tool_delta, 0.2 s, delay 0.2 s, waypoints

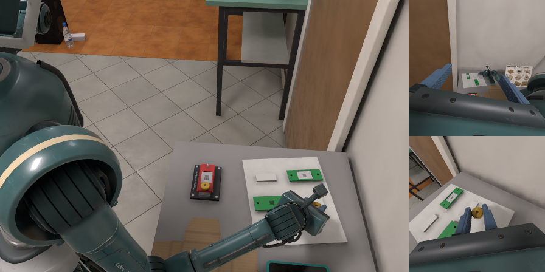R 286 783 543, 59 54 59, 71 0 -71, 25. L -259 267 795, 94 23 -25, -27 5 -96, 110. Base. Camera 864, 0 70 71, 100 0 0

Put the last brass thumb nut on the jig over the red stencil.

R495404477521500486487 L500500500 B500500500
